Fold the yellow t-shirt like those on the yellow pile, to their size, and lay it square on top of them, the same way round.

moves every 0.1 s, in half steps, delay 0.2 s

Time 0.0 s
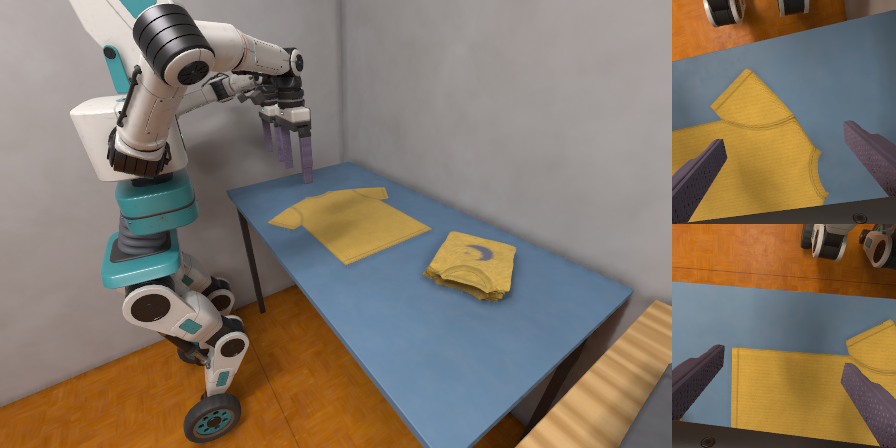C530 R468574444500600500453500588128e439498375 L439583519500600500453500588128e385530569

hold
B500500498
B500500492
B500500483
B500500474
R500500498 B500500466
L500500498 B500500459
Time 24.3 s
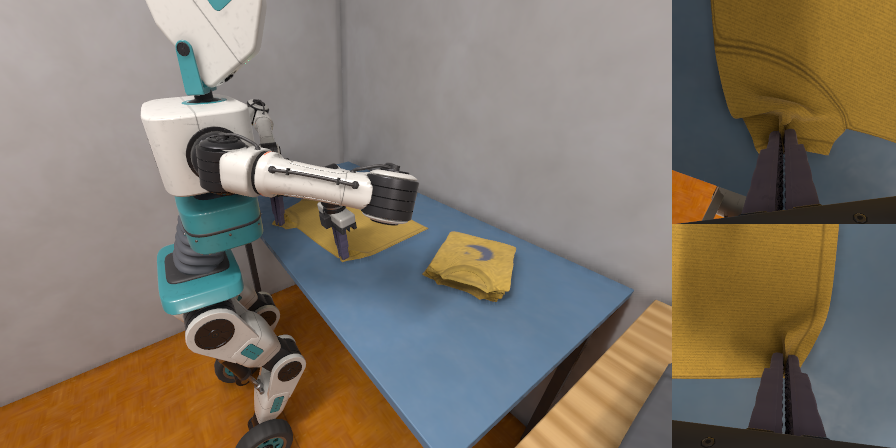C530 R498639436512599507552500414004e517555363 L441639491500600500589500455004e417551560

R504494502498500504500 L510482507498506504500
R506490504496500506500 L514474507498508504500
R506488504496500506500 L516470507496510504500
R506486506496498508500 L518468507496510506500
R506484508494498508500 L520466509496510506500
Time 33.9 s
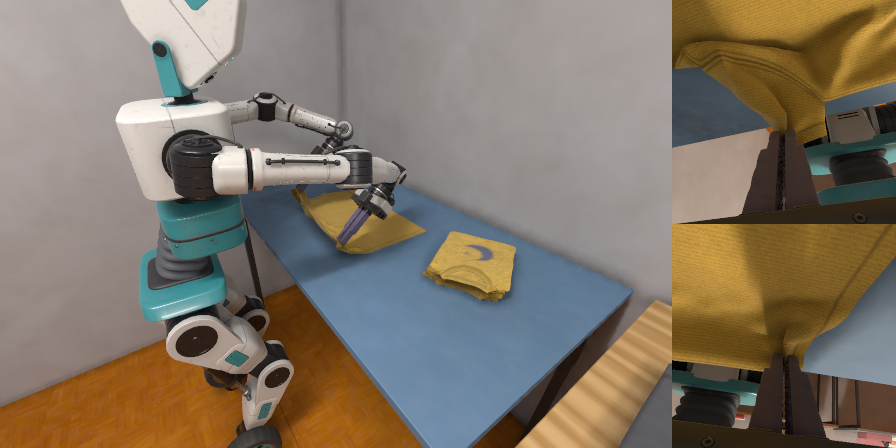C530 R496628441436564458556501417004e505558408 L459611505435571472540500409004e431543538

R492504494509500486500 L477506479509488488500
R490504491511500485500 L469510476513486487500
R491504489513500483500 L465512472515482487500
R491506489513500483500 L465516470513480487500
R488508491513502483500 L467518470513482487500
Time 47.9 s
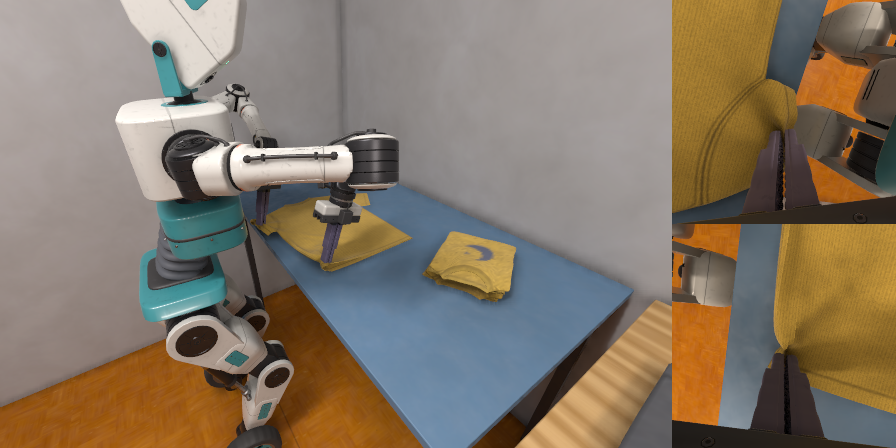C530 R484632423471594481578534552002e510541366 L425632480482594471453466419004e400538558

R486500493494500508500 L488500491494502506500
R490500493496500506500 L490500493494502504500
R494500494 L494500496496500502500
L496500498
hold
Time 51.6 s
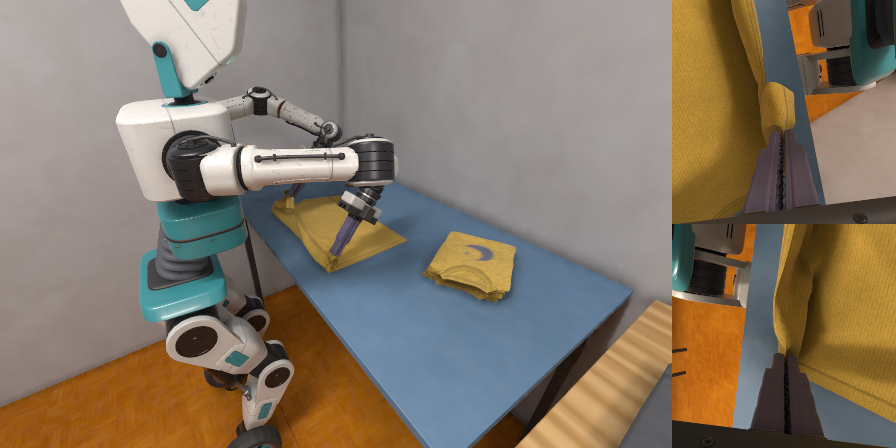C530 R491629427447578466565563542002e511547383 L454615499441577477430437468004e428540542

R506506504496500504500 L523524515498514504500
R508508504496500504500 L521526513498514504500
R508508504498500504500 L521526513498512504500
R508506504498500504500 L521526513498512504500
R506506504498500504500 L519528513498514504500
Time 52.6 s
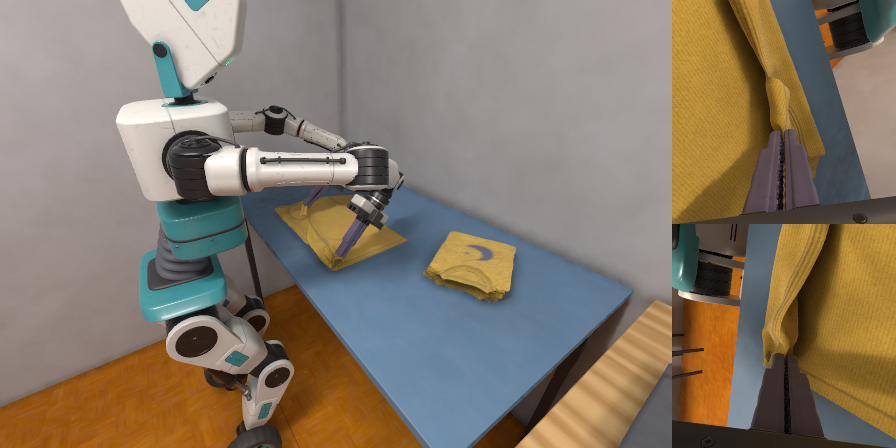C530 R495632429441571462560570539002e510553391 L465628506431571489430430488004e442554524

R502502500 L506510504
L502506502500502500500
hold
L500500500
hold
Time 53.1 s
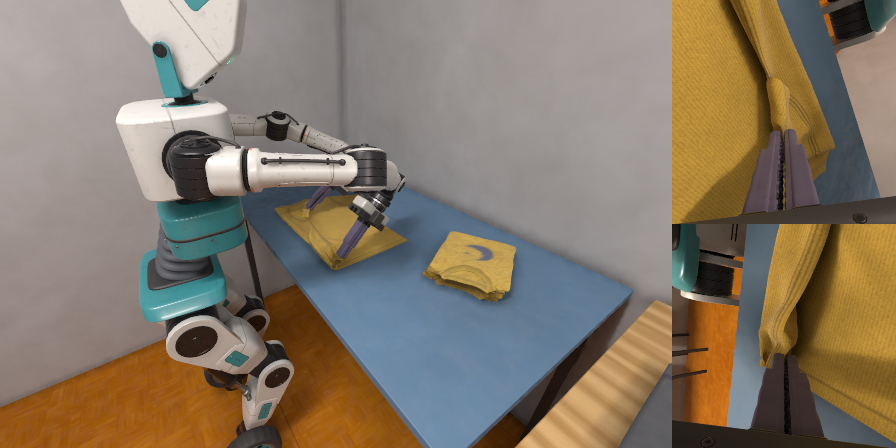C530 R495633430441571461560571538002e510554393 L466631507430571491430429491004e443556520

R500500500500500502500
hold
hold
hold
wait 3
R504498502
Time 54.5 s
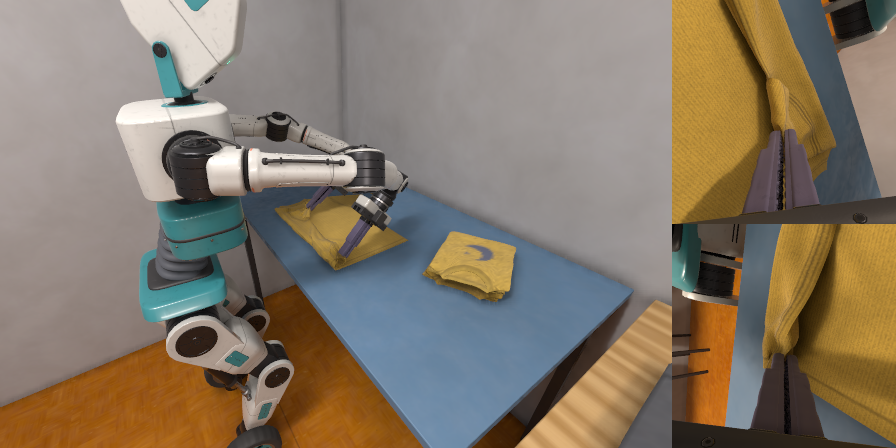C530 R497633431439570461558572538002e509555396 L467631508430571491430429491004e444557519

R510504505498500502500 L504506506
R510504505 L504506504
R508504504498500502500 L502506502
R506504502 L502506502
R504504502500500502500 L502506502
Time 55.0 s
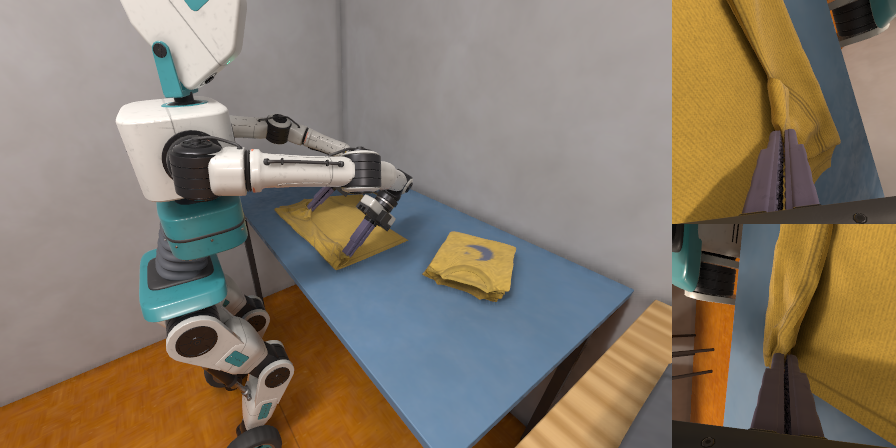C530 R500633432438568460557574537002e507557400 L467633509430571491430429491004e444559518

hold
hold
hold
R502500500500500500530 L500500500498500500528
R504500502
R504498502 L500498502
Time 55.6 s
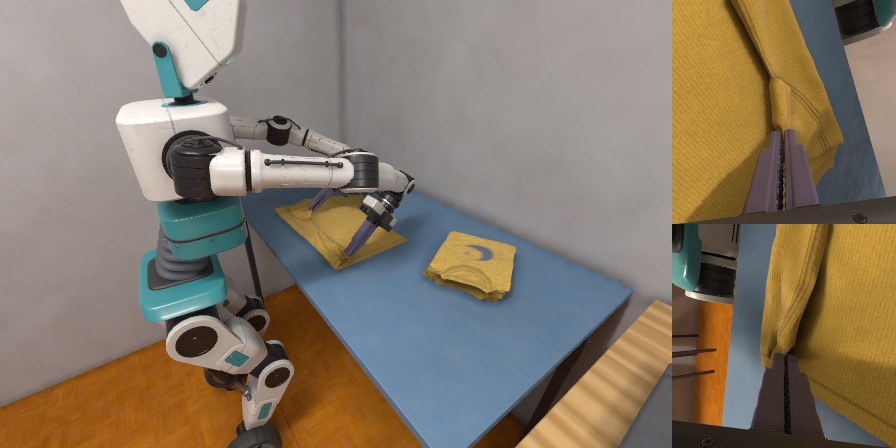C530 R501634433437567460556574536002e507558401 L468634509430571491430429491004e445560517

R502498502
R504498502
R504500504 L502498500
R504500504 L504498502502500498500
R506498504 L506498504502500494500
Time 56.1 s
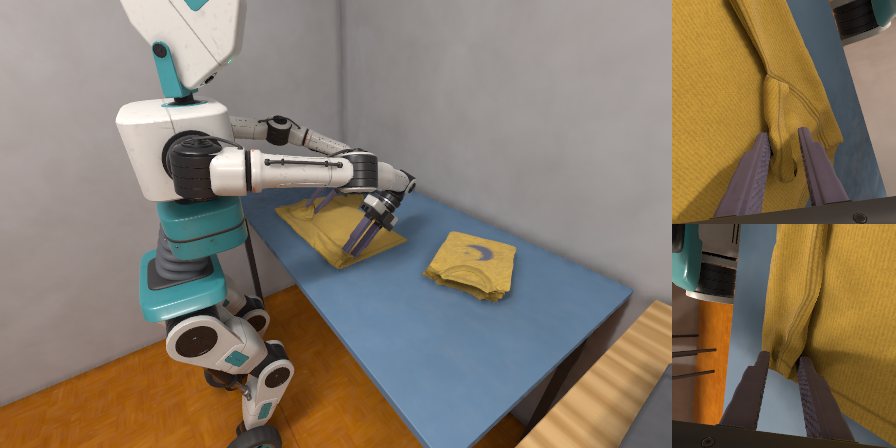C530 R502633433437567460556574536032e506559403 L468633509430571490430429491032e445560517

R512498507502500498500 L510498507503502490500
R517496511502500494500 L514494509503504488500
R523494513507500490500 L519492511503504484500
R525492515509500486500 L523492513505502482500
R529492518511500485500 L527490517505502480500
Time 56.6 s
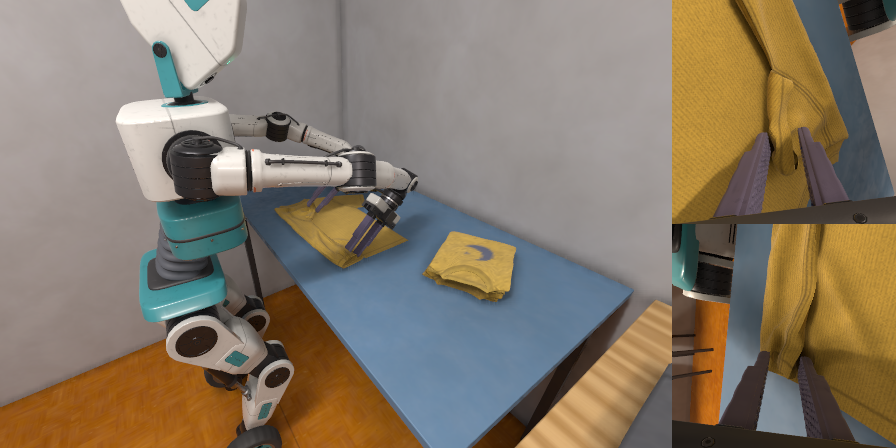C530 R505633435439569461558572537032e506558404 L470632511435576493424435491032e443555522

R535492520511500483500 L533490518505504480500
R537490522511500483500 L535490522505504480500
R537490524511500483500 L537490522505506480500
R537490524511500483500 L539490522505504478500
R539492522511500483500 L541490522505504478500
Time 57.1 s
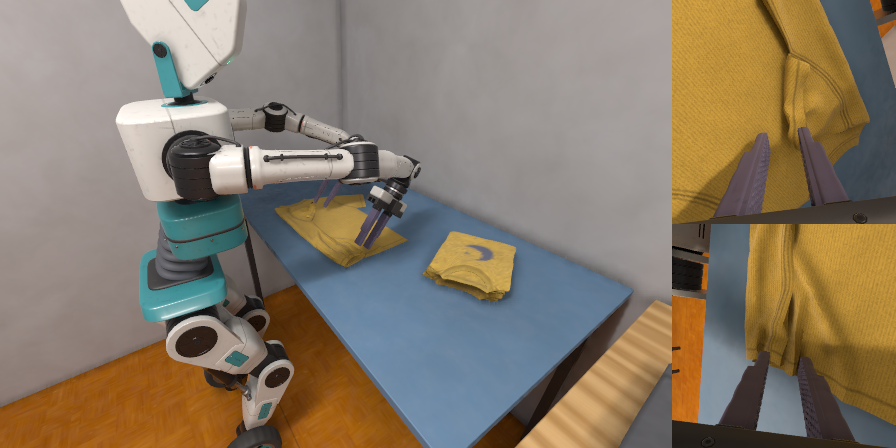C530 R514630440450581469568559544032e507552403 L479630516450587499414451491032e441548526

R541492522511500485500 L541490524505504480500
R541492524511500485500 L541492524505504480500e496478506
R539492524511500483500 L543494526505504480500
R539494522511500483500 L543494526505506478500
R539498520511500483500 L545496524505504478500
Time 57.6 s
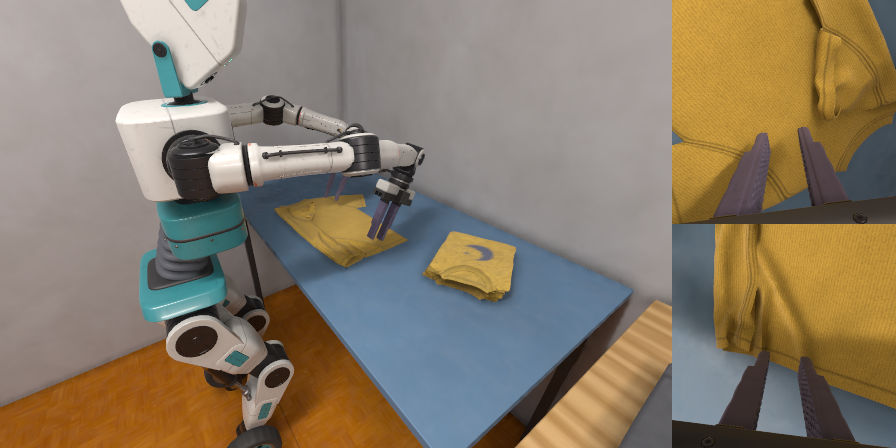C530 R525628447464590477576543549032e507547403 L490627522468595505405468493032e440543528

R537498522511500483500 L545498526505504478500
R535500520511500483500 L543502524505504480500
R535500520511500483500 L543502524505504480500
R533504518511500483500 L543506524505506478500
R529506516511500485500 L541508524505506480500
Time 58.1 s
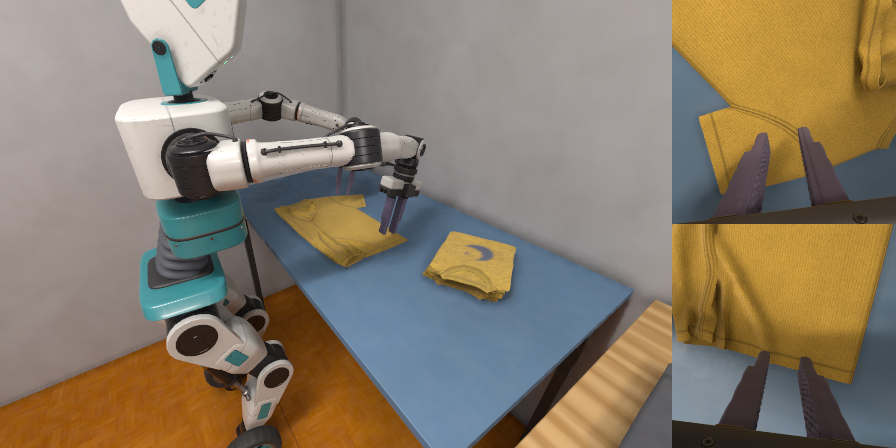C530 R535627452479597487581525552032e508544401 L502627529487599510401487496032e438541530

R525510513511500485500 L537510522503502486500
R523512511511500485500 L535514520
R518512509509500486500 L531514516
R514510507507500488500 L525514513
R508508506507500490500 L518510509
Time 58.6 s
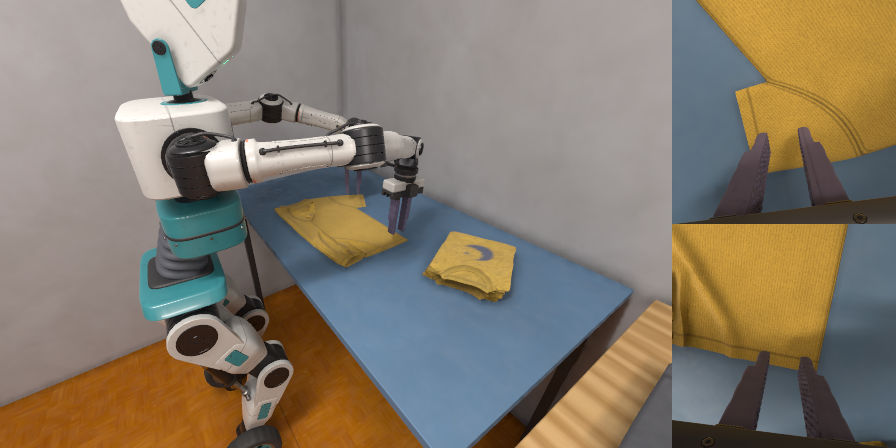C530 R542630456494600496584507554032e509543396 L512629535499599513400499498032e440545527

R506506504504500494500 L512508507
hold
hold
hold
hold
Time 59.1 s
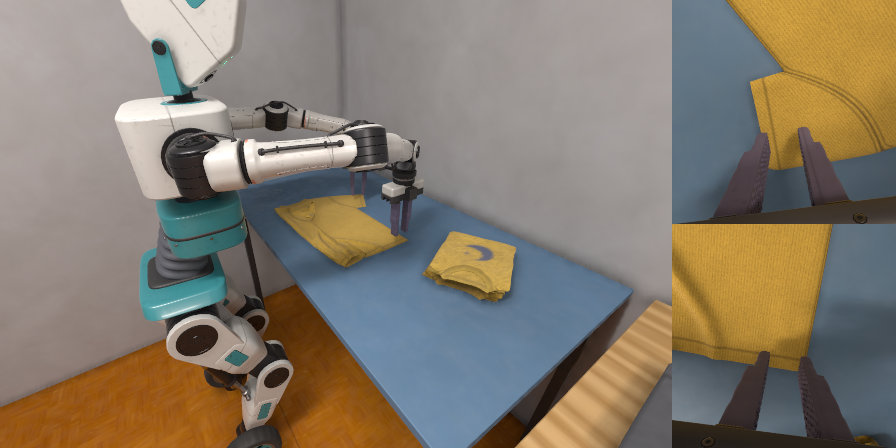C530 R544631457500600500584501554032e510543394 L516631537499599513400499498032e443549523

R492498496500500500491e500490494 L494498496500502500491
R484494491e501482484 L482494491
R475490485 L467488484
R463486478 L455486478498500500500e465460548
R453486472500500500500 L443486471496500500500
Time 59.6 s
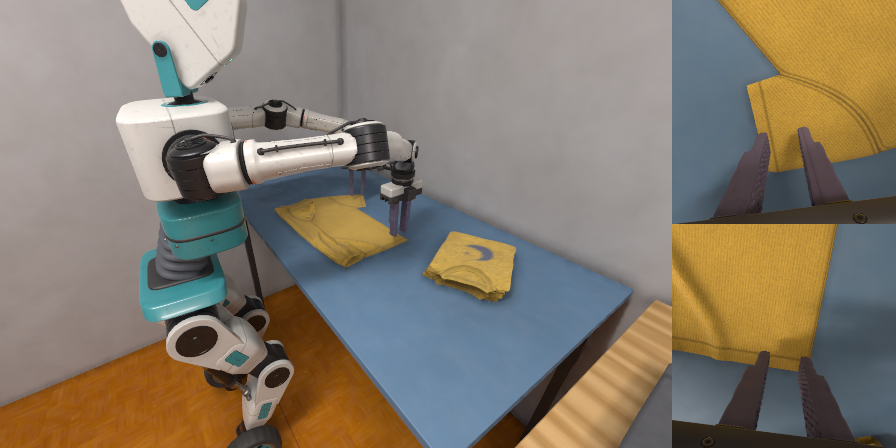C530 R542631456500600500584500554032e510540391 L513631536500599513400500499032e439545529

R448488469500500500491 L434488465494500500500
R442490467 L428490460494502502500
R438492465500500502494 L426492460494502502491
R436496463 L426494460
R436498463 L428498460496500502494
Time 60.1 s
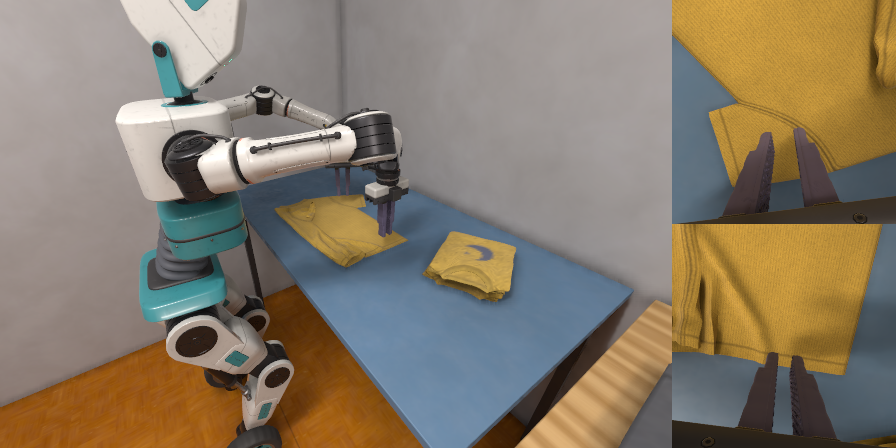C530 R528627448501600500584499554006e510534378 L496627527501599510400501500014e426536542

R438502465 L430502462494502502500
R440504467 L432506464
R444508467e495490476 L436508465496500502500e473490517
R446512467498500500503 L442510467496500502500
R449516471500500500503 L448514469494502502500
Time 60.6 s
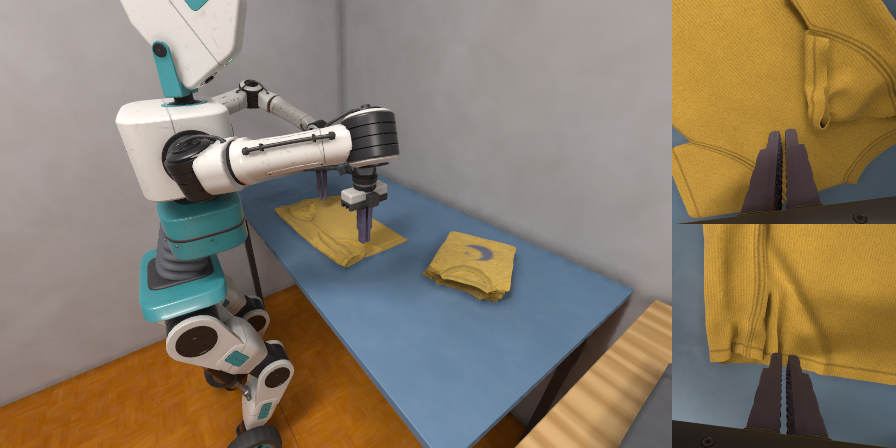C530 R511628439500600500584499554006e509531368 L477628517501600507400501501005e416532549

R455520476500500502503 L453518476494502502504
R463524480500500502503 L461520480496502502504
R469528482500500500503 L471524482496502502504
R479528487 L481526487496500502504
R486526491 L488524493496500500504
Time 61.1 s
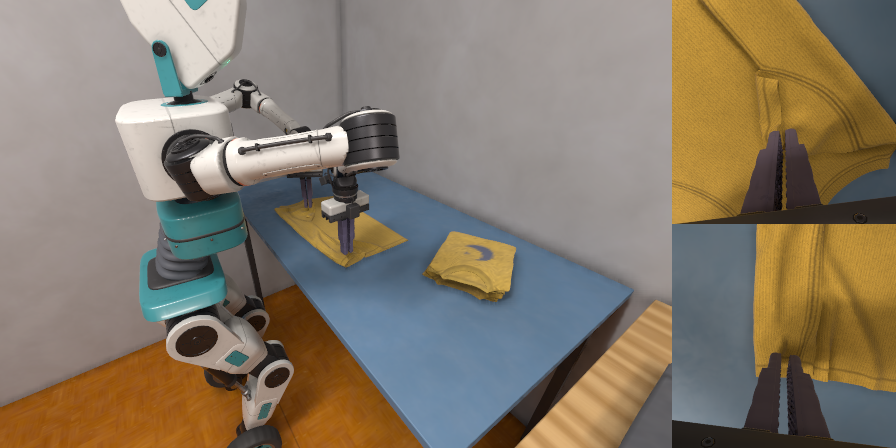C530 R499633432500600500584499554008e509533364 L465632510501600503400501502005e412534552

R492522496498500500497 L498518498
R496516498 L500514500
L508508500500500500497
R498504500500500502504 L514504501
R498504498 L520500499
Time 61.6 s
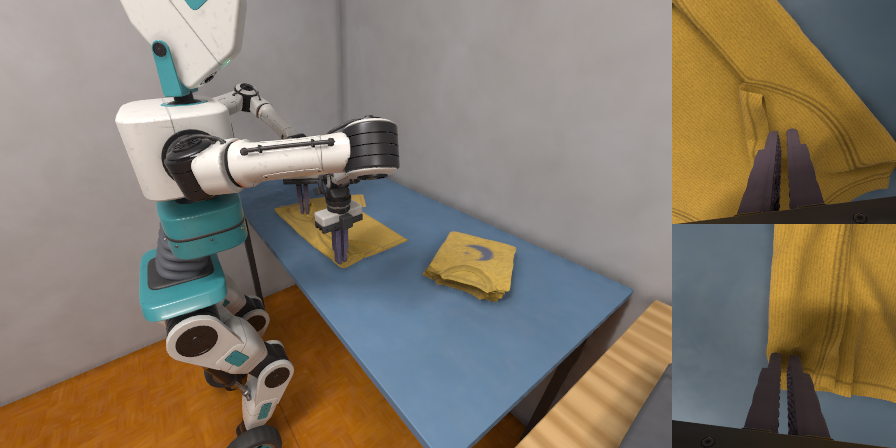C530 R496638430501600500584499554008e509535365 L463637508500600501400500502008e412537552

R496504496 L526500499
R492504496 L528500499500500500506
R490504495 L530500500
R490504493 L530500500e523498485
R490504493 L530500500
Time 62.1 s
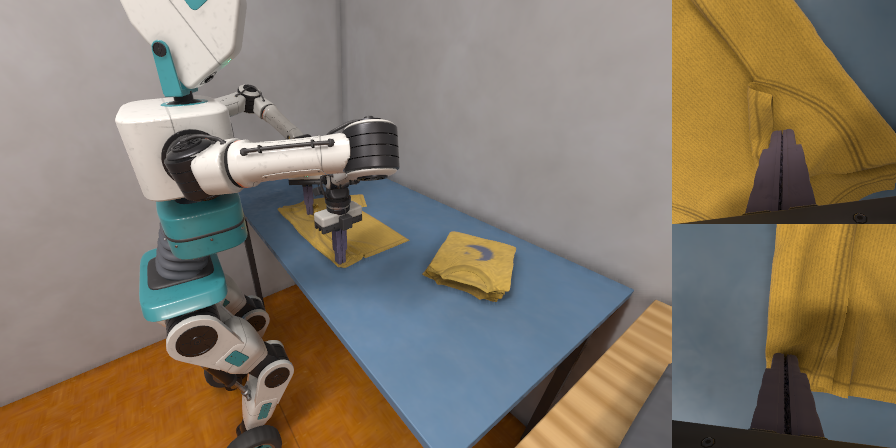C530 R495638430500600500584500554002e509536365 L469637508500600501400500502000e416538550

R488504493 L532500500
R488504493 L530502500
R490504491 L528500499
R490504493 L528500499
R492504494500500500500 L524500499
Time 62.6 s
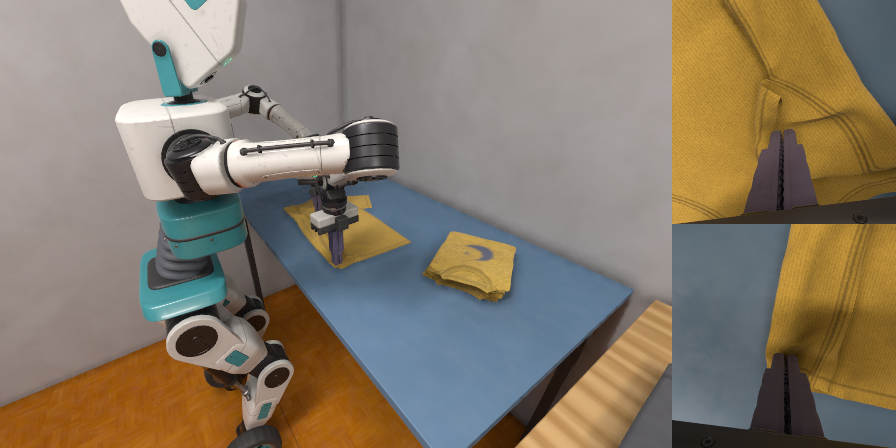C530 R492638429501600500584500554002e509536364 L477637508500600501400500502002e422538546

R494502496 L518500499
R496490498 L522500501
R500478500e496482498 L528498503
R508468504 L534490506
R514464509 L538482510
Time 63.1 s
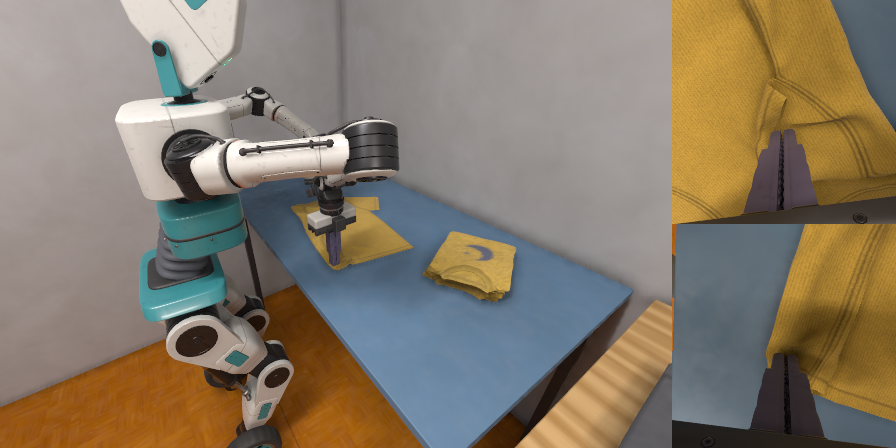C530 R491637428501600500584499554002e509534363 L483637508500600501400500502002e425540544

R521466511 L537476514
R525472513 L533472516
R527480515 L527470515500500500500
R525486515 L521470513
R514494509 L509482511
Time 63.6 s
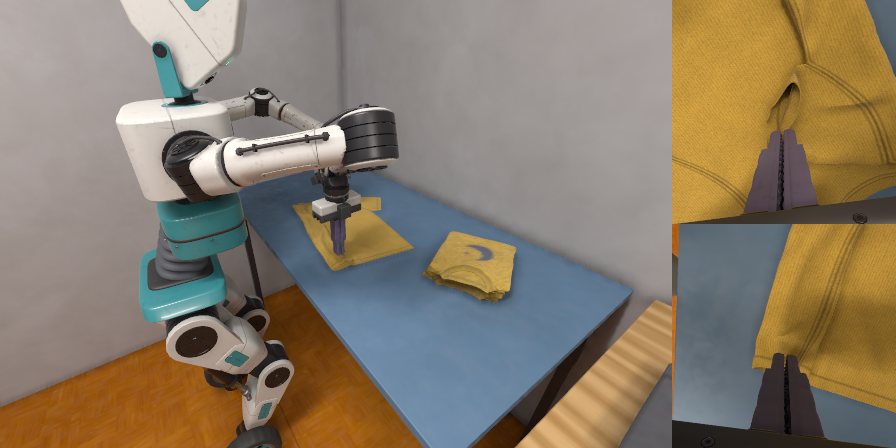C530 R496628430500600500584499554002e508530363 L493631511500600501400500502002e428539541

hold
R500500500
hold
B501500500
B509500500
B522500500
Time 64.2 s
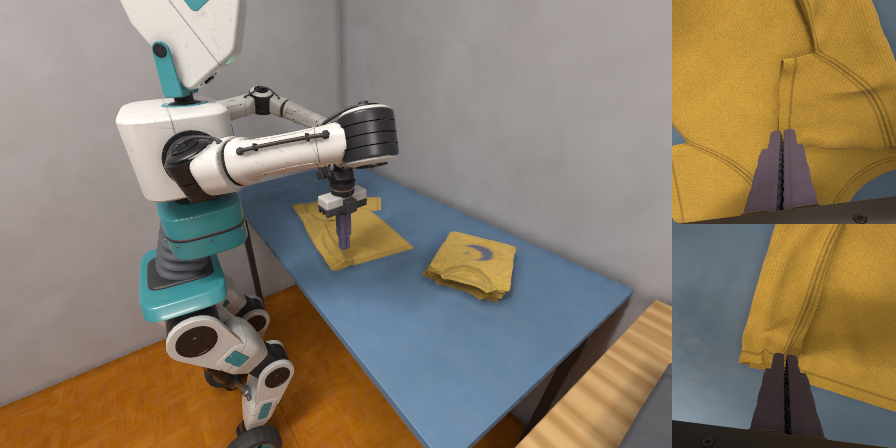C530 R499627432500600500584500554002e508530364 L495628513500600501400500502002e429538541

B531500500
L504504502 B528500500
B515500500
hold
hold
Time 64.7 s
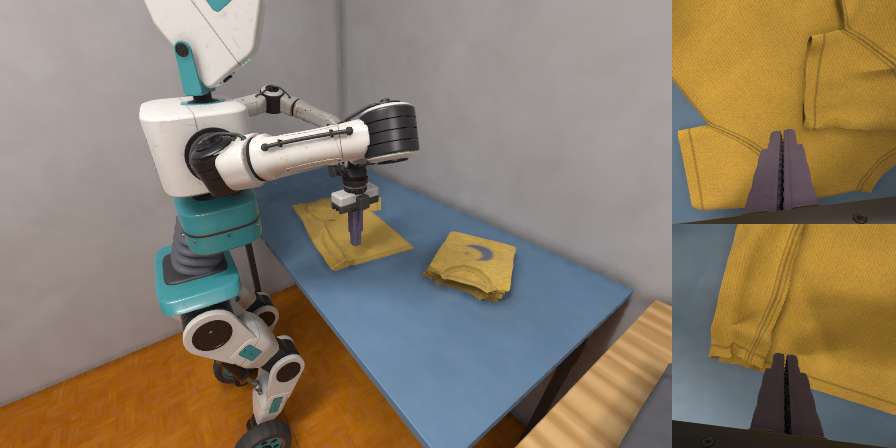C530 R509627438500600500584500554002e518530369 L505629519500600500400500502002e439538546

R500500500
hold
hold
hold
R514500505500500500526 L508500502502500500526
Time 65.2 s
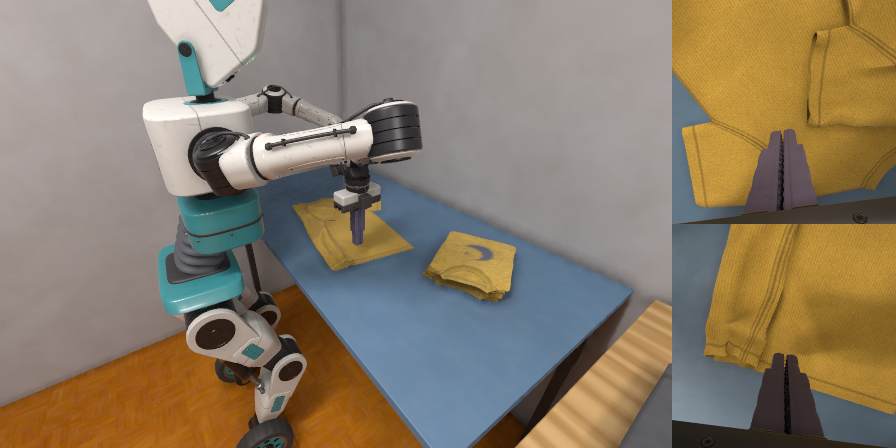C530 R509627438500600500584500554002e518530369 L505628518500600501400500502002e439538546

R528500509500502500500 L518498507504502500500
R543498512500504500500 L527498511506504500500
R555498517500504500500 L535496514506504498500
R561500519500504500500 L541496514508504498500
R563500519500506500500 L543498516510504499500
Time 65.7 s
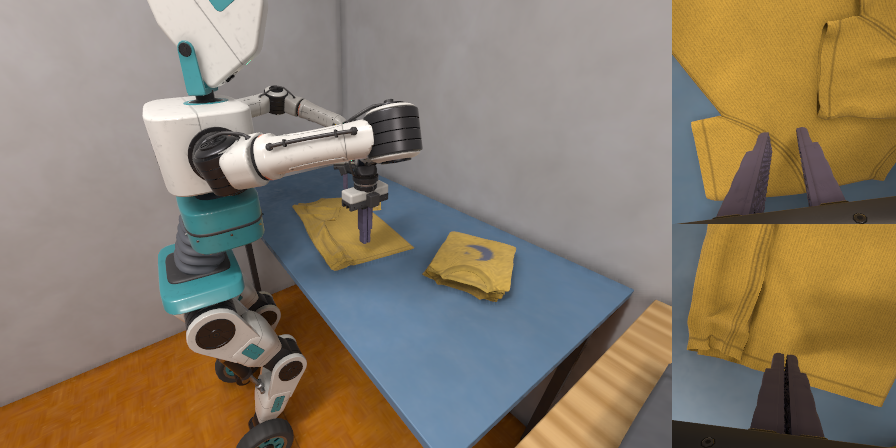C530 R518627440500600500585500552021e519531371 L510628521501600504400500505028e442539543

R559500517500506500500 L541500514510504499500
R557502517500506498500 L539500514508504498500
R551504517500504498500 L539502514508504498500
R549506515500504500500e503504522 L537504512510504499500
R545506512502506500500 L533504512510504499500
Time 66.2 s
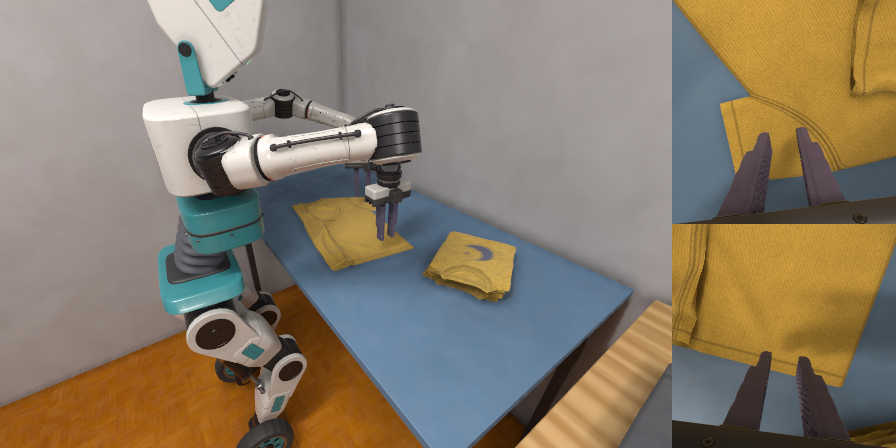C530 R533627445500600499588500548028e520534376 L521628525502599512400501508028e450541534

R541508512502506498500 L533506512510504499500
R535508512500506498500 L532508510510504499500
R532508510 L530510508510504499500
R528510507500504500500 L528510507508504498500
R522510507500506500500 L524510505508504498500
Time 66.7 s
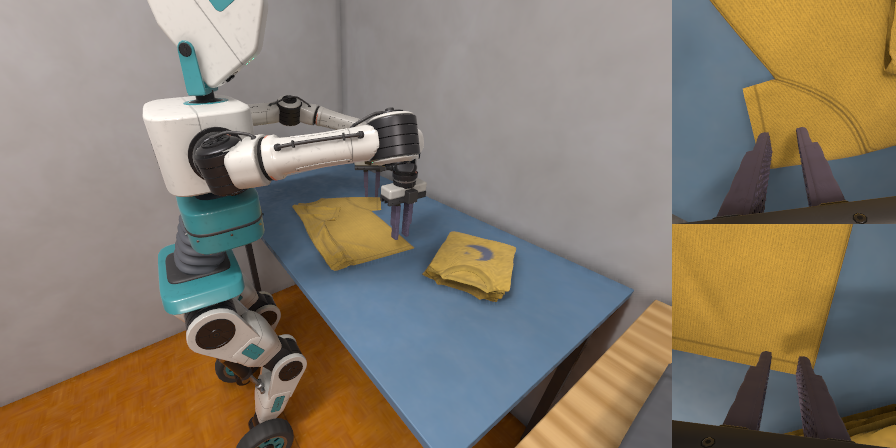C530 R544629448500600500590500543028e521536382 L530629527503598521401500512028e456546523

R516508505 L518506505508502498500
R510506503500502498500 L512506503
L506502502
hold
R500500500
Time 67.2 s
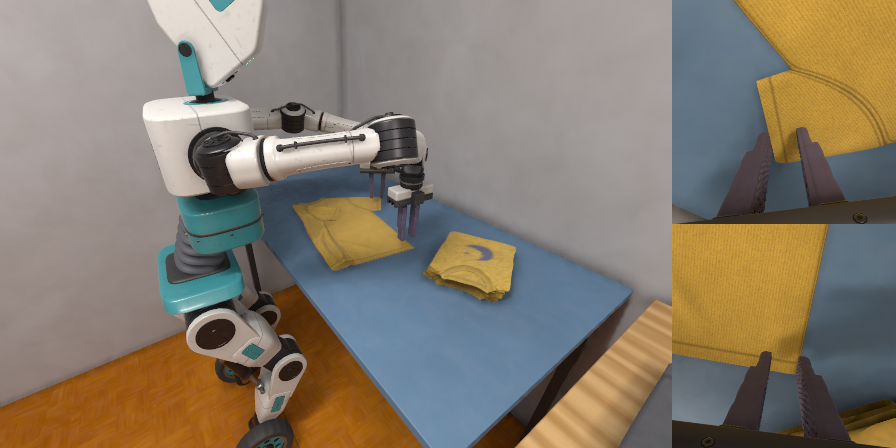C530 R548631449500600500591500541028e521538384 L534631528503597525401500514028e459550516

hold
hold
R500504500 L502506500
R502510498 L502510502
R502516496 L500514500
R502516496 L500516502502500500500
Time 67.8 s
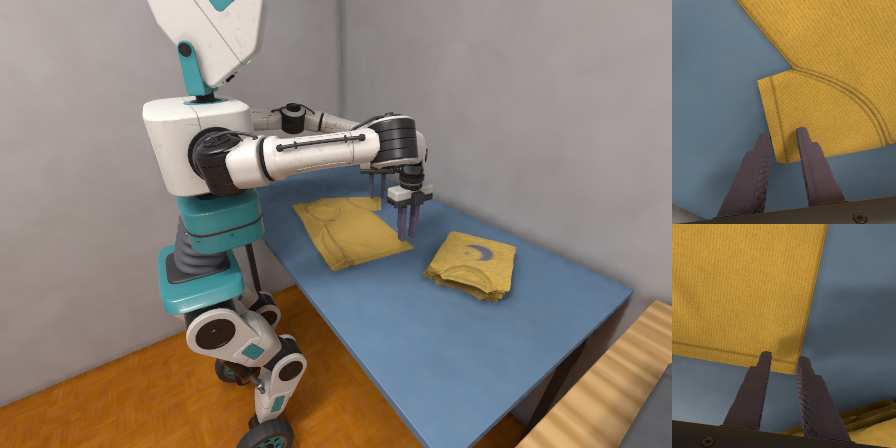C530 R548632449500600500591500541028e521538384 L534632528504597525401500514028e459550515

R502516496502502500500 L500518500
R504518496 L500516500
R502516496 L500514502
R502512498 L502512502
hold
